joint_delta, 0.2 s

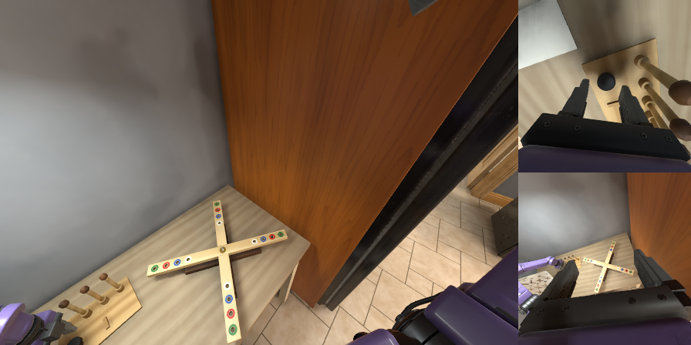R joints -20 124 -84 80 75 130 -22, 344 -274 1608, 67 42 -61, 43 -89 -15, 94. L joints 148 63 -14 107 94 45 93, 374 480 876, -1 -1 -100, 100 2 -1, 51. Torso joints 837. Base. Camera 132 -26 1564, 74 -24 -63, -31 -95 0

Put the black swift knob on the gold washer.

R501499500501500500500500 L491501505499493493509500 B500500500
